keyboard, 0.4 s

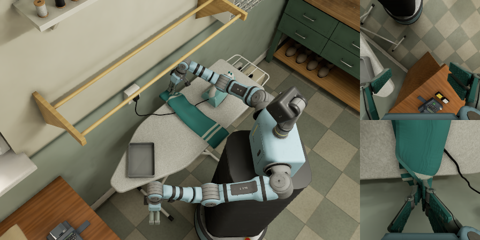R 71 1614 1262, -24 97 -6, -64 -21 -74, 6. L -5 1562 521, 0 100 0, 4 0 -100, 120. Camera 2571, 6 84 54, 100 -7 0

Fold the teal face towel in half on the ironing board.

R> a4 f7 w6 i1 j1
